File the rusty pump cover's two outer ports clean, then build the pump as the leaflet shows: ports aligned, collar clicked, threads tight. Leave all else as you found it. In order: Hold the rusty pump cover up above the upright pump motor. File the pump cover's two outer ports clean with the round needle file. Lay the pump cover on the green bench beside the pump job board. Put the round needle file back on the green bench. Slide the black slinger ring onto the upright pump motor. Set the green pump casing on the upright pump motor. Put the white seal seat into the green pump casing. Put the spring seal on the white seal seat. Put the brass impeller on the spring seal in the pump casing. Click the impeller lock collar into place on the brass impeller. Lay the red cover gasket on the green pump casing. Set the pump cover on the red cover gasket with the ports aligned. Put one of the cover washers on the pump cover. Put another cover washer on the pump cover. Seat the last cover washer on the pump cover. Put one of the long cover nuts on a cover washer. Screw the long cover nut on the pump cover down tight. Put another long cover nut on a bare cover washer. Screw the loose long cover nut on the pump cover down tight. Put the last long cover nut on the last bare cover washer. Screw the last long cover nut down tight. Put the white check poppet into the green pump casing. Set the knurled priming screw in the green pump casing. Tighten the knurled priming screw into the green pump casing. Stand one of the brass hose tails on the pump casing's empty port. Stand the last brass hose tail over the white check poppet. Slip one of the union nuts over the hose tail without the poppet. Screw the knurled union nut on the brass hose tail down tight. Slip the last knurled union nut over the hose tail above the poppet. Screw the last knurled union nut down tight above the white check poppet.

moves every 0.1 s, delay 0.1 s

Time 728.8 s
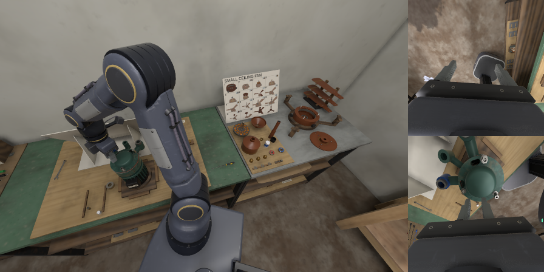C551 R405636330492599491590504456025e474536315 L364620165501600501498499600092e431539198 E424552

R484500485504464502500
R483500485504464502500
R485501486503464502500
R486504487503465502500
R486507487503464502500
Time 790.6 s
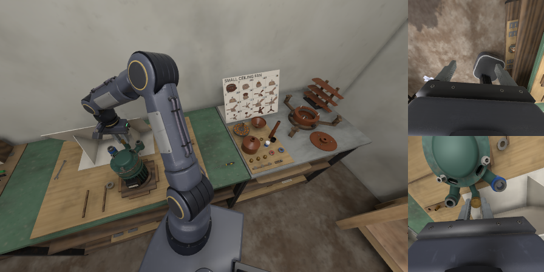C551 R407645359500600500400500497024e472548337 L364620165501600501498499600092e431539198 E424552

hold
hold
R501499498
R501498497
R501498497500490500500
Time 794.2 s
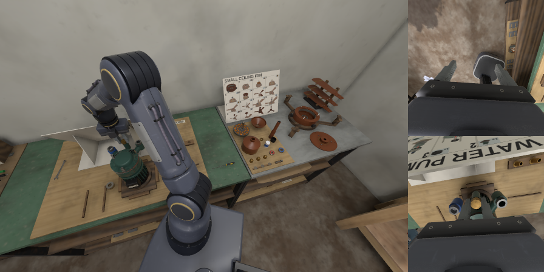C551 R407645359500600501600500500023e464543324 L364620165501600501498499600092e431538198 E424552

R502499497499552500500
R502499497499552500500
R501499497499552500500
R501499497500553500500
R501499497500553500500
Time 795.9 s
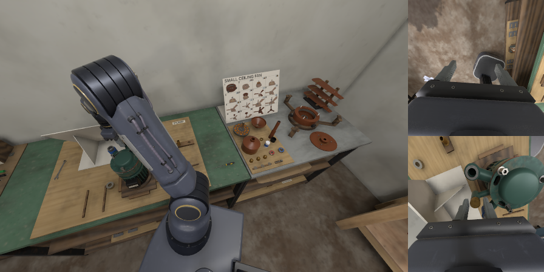C551 R407645358500600500503500400033e457542316 L364620165501600501498499600092e431538198 E424552

R501500500500478500500
R501499500500459500500
R501499500499450500500
R501499499499448500500
R501499500500449501500
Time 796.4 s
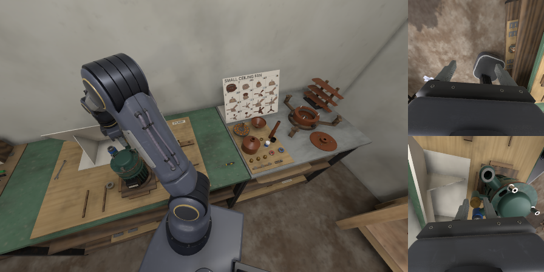C551 R407645358500600500573500432033e460543320 L364620165501600501498499600092e431539198 E424552

R501499499500449501500
R501500499500449500500
R501500500500448500500
R501499500500447500500
R501499500500449500500
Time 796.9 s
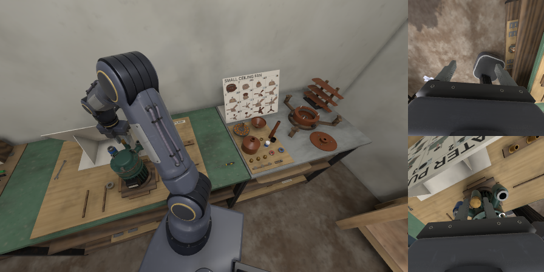C551 R407645358500600500599500510033e464543325 L364620165501600501498499600092e431539198 E424552

R501499499500448500500
R501499499500447500500
R501499500500447500500
R501500500500449500500
R501499499500448500500
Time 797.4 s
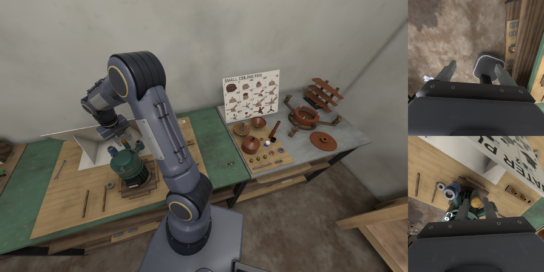C551 R407645358500600500539500592033e467544329 L364620165501600501498499600092e431538198 E424552

R501499499500448500500
R501499500500449500500
R501499500500448500500
R501499499500447500500
R501499499500449501500
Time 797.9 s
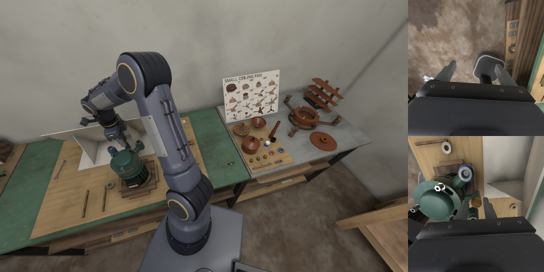C551 R407645358500600500456500590033e469545332 L364620165501600501498499600092e431538198 E424552

R501500499500448500500
R501500500500448500500
R501499500500448500500
R501499500500451501500
R501499499500469501500
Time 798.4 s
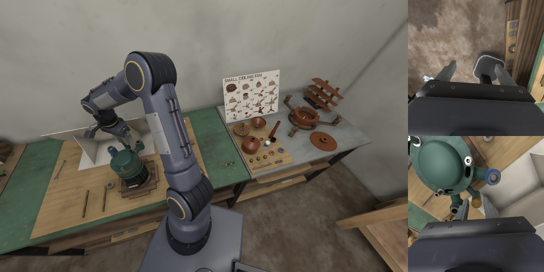C551 R407645358500600500401500517033e471547336 L364620165501600501498499600092e431539198 E424552

hold
hold
R501500500500500500467
hold
hold
R501499499
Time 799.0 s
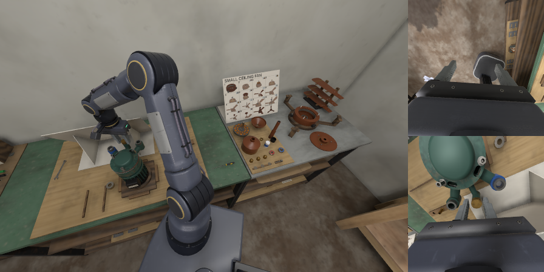C551 R407645358500600500400500507024e472547336 L364620165501600501498499600092e431538198 E424552

hold
hold
R502499499500504499500
R502499499500522499500
R502499499500542500500
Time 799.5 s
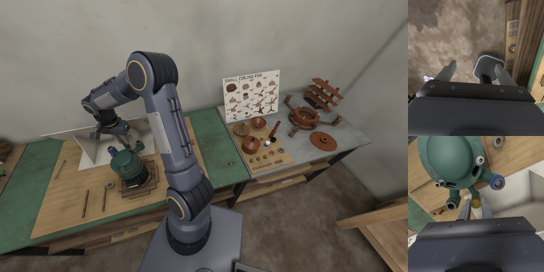C551 R407645358500600500402500520023e471547335 L364620165501600501498499600092e431538198 E424552

R502499499500551500500
R502499499500553499500
R502499499500553499500
R502499499500553500500
R502499499500554500500
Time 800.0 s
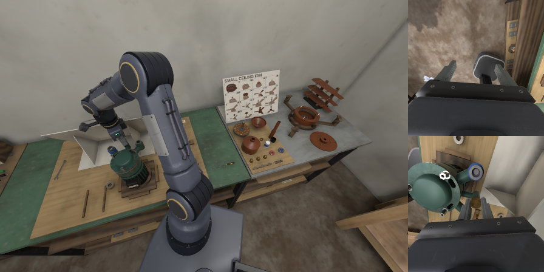C551 R407645358499600500459499591023e469545332 L364620165501600501498499600092e431538198 E424552

R502499499499554499500
R502499498499554500500e496499496
R502499498500553500500
R502498498499553500500
R502498498499553500500
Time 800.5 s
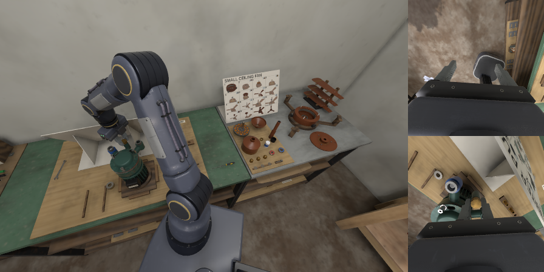C551 R407645359500600500552500585023e467544329 L364620165501600501498499600092e431538198 E424552

R502498498499554500500
R502498498499554500500
R502498498499554500500
R502498498499553500500
R502498498499553500500
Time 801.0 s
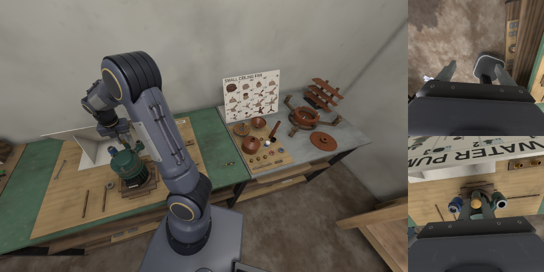C551 R407645359500600500600500504023e464543325 L364620165501600501498499600092e431538198 E424552

R502498497500553500500
R502498498500553500500
R501498498499553500500
R501498498500553500500
R501498498500554500500
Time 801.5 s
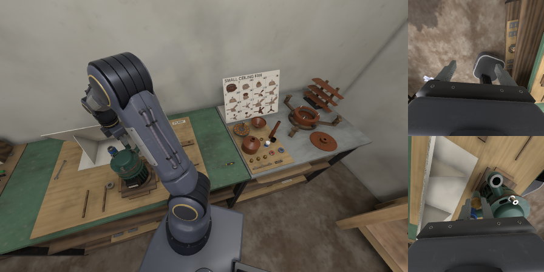C551 R407645359500600500560500420023e460542320 L364620165501600501498499600092e431538198 E424552

R501498498500553500500
R501498498500553500500
R501498498500553500500
R501498498500550500500e492501491
R501498498500532500500
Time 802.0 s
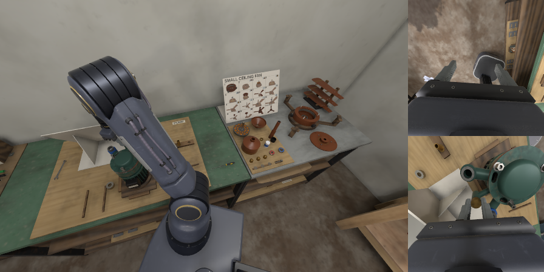C551 R407645358500600500463500407023e455542314 L364620165501600501498499600092e431538198 E424552

hold
R501498499500502500500
hold
hold
R501498499500499500510
hold
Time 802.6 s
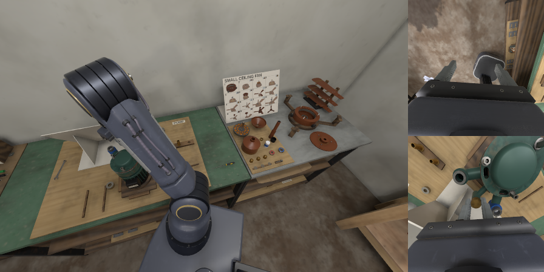C551 R407645358500600500459500409023e455542314 L364620165501600501498499600092e431538198 E424552

hold
R501498499
R501499499500497500500
R501500500500479500500
R501500500500459500500
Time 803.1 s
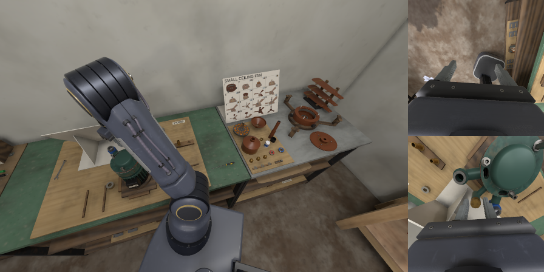C551 R407645358500600500464500407033e456542315 L364620165501600501498499600092e431538198 E424552

R501499500500450500500
R501499499500447500500
R501499499500448500500
R501499500499448500500
R501499500499449500500
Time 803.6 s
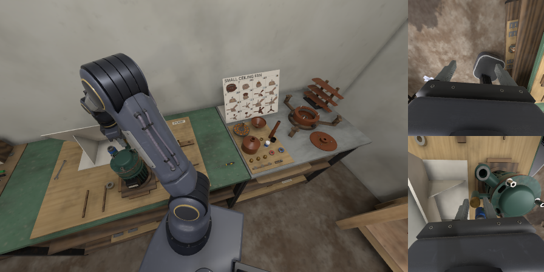C551 R407645358501600500560500420033e460542320 L364620165501600501498499600092e431538198 E424552

R501499500500447501500
R501500499500447500500
R501499499500448500500
R501499500500449500500
R501499500500449500500
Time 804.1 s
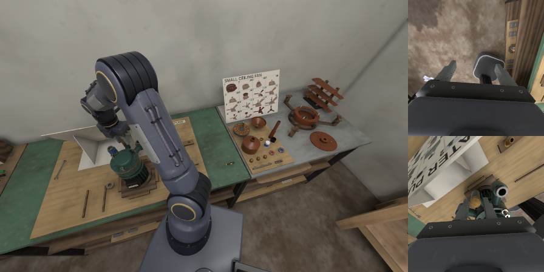C551 R407645358500600500600500496033e464543325 L364620165501600501498499600092e431538198 E424552

R501499499500449500500
R501499499500448500500
R501500499500447500500
R501500500500448500500
R501499500500448500500
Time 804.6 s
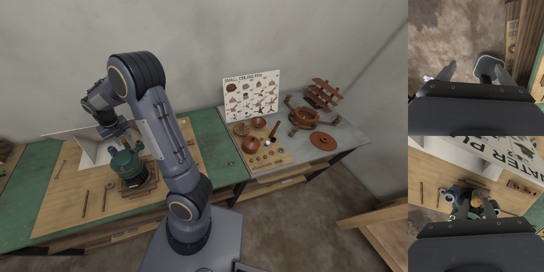C551 R407645358500600500561500579033e467544329 L364620165501600501498499600092e431538198 E424552

R501499500500448500500
R501499499500448500500
R501499499500448500500
R501499499500447500500
R501499500500447500500
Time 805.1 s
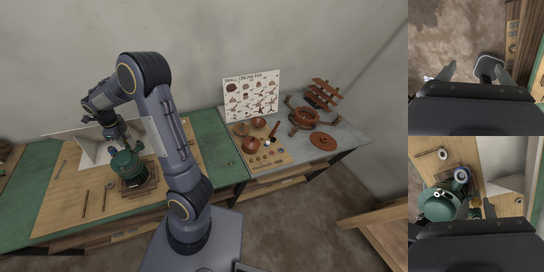C551 R407645358500600500470500595033e469545332 L364620165501600501498499600092e431538198 E424552

R501499500500447500500
R501500500500448500500
R501500499500448500500
R501499499500451500500
R501499499500470501500
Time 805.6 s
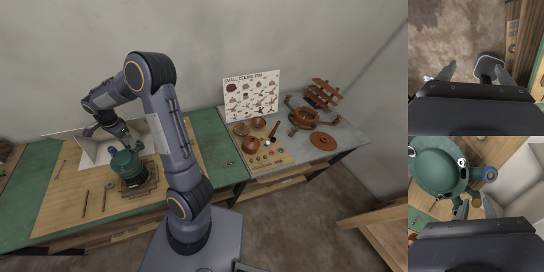C551 R407645358500600500402500522033e471547336 L364620165501600501498499600092e431538198 E424552

R501499500500489501500
R500499499500498500500
R500499500500500500467
hold
hold
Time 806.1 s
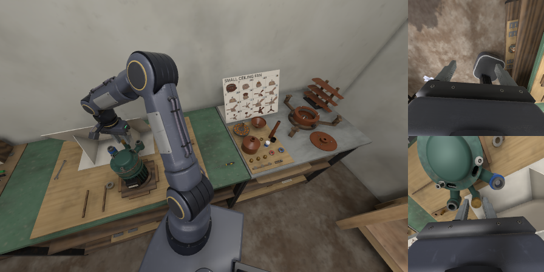C551 R407645358500600500401500512033e472547336 L364620165501600501498499600092e431538198 E424552

hold
hold
hold
R502499499500504500500
R502499499500522500500
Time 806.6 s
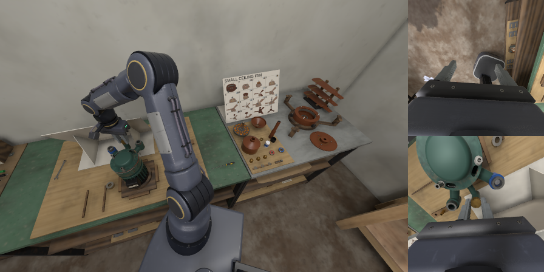C551 R407645358500600500401500512024e472547336 L364620165501600501498499600092e431538198 E424552

R502499499500541500500
R502499499500551500500
R502499499500554500500
R502499499500553500500
R502499499500554500500
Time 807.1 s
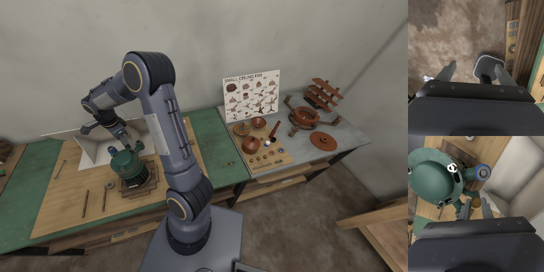C551 R407645358500600500438500579024e470546333 L364620165501600501498499600092e431538198 E424552

R502499499500553500500
R502499498500553500500
R502499498500553500500
R502499498499554500500
R502499498499554500500
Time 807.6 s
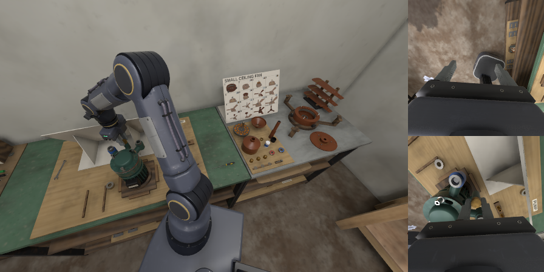C551 R407645359500600500539500592024e467544329 L364620165501600501498499600092e431538198 E424552

R502499498500554500500
R502499498499553500500
R502499498499553500500
R502499498499552500500
R502499498499554500500e495499495
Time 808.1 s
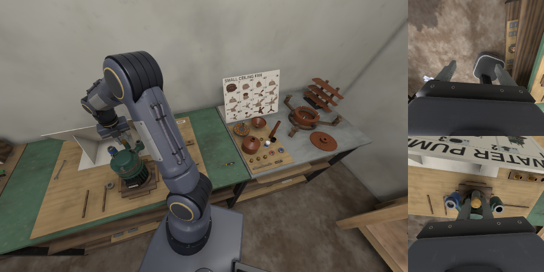C551 R407645359500600500596500529024e464543325 L364620165501600501498499600092e431538198 E424552

R502499498500554500500
R502499498500553500500
R502499498500554500500
R501499498500553500500
R501499498500553500500
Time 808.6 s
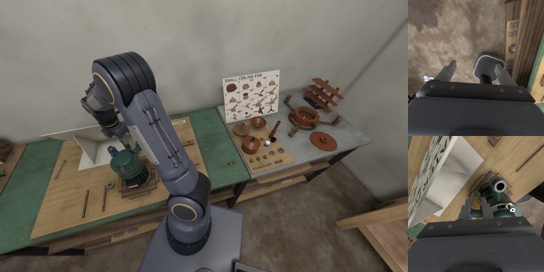C551 R407645359500600500577500437024e461543321 L364620165501600501498499600092e431538198 E424552

R501499498500554500500
R501499498500554500500
R501499498500554500500
R501499498500554500500
R501498498500550500500
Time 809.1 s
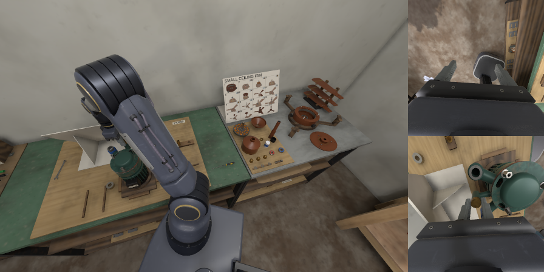C551 R407645359500600500482500402024e456542315 L364620165501600501498499600092e431538198 E424552

R501498498500532500500
hold
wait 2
R501498499500500500510
hold
hold
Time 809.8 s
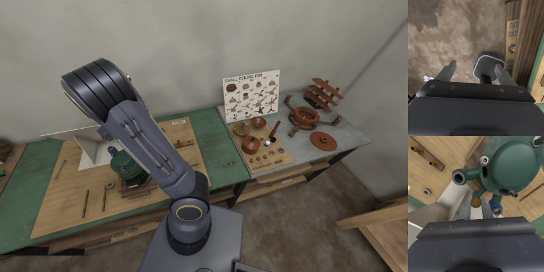C551 R407645359500600500455500411024e454543313 L364620165501600501498499600092e431538198 E424552

hold
hold
R501499499
R501500499500489500500
R501500499500468500500
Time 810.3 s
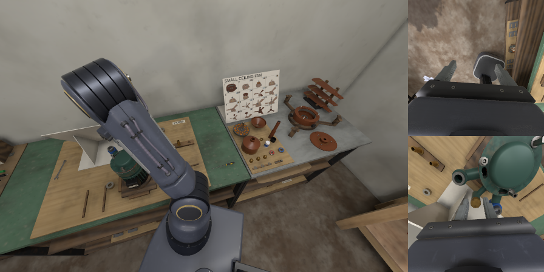C551 R407645358501600500461500408034e455542314 L364620165501600501498499600092e431538198 E424552

R501499500500453501500
R501499500500448501500
R501499500500448500500
R501499500500448500500
R501499500500447500500
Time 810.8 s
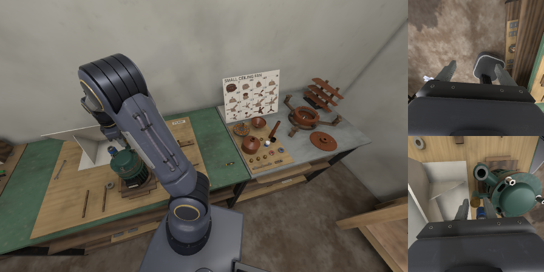C551 R407645358500600500549500413034e459542319 L364620165501600501498499600092e431538198 E424552

R501500500500447500500
R501500499500448500500
R501499499500447500500
R501499499500448500500
R501499500500449500500
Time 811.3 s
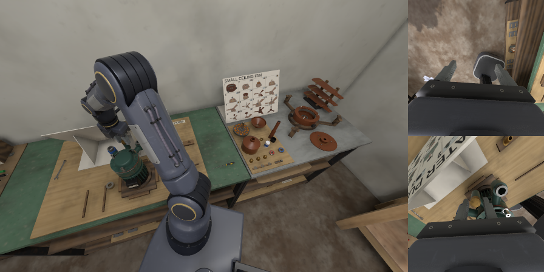C551 R407645358500600500600500492034e463543324 L364620165501600501498499600092e431538198 E424552

R501499500500448500500
R501499500500447500500
R501499499500448500500
R501499499500447500500
R501500500500447500500
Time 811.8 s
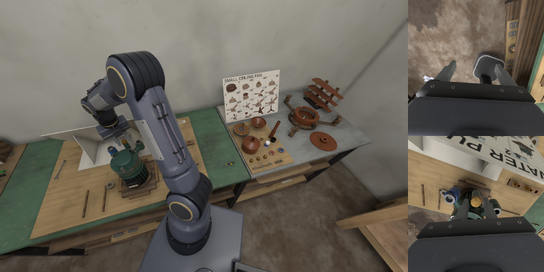C551 R407645358500600500564500577034e466544328 L364620165501600501498499600092e431538198 E424552

R501500500500447500500
R501499500500448500500
R501499499500449500500
R500499499500448500500
R501499499500447500500
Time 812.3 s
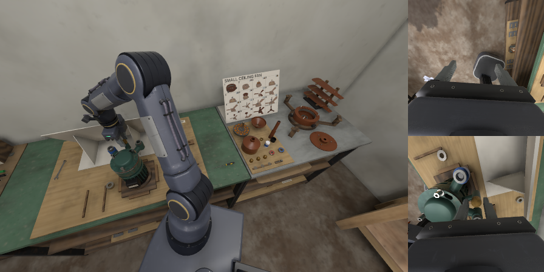C551 R407645358500600500472500596034e469545332 L364620165501600501498499600092e431538198 E424552

R501499500500448500500
R501499500500447500500
R501499500500447500500
R501500499500447500500
R501500499500459500500
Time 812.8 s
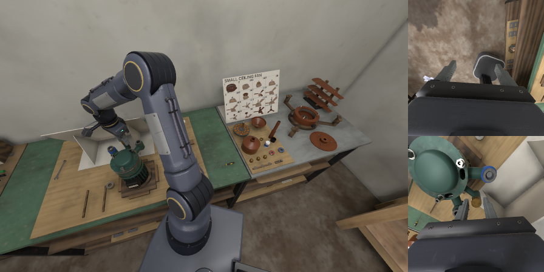C551 R407645358500600500403500524034e471547335 L364620165501600501498499600092e431538198 E424552

R501499499500481501500
R501499499500495501500
hold
R500499500500500500466
hold
